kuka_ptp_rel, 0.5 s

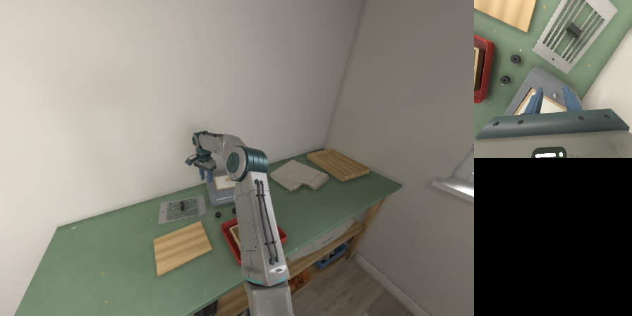R joints 24 47 34 63 -25 76 68, 690 -80 1007, 0 0 -100, 88 48 0, 40. Torso joints 495. Base. Camera 3 107 1532, 76 -41 -50, -47 -88 0

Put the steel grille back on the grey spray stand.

PTP_REL {A1 -7.77, A2 1.64, A3 4.73, A4 0.89, A5 -3.97, A6 0.13, A7 -20.10}
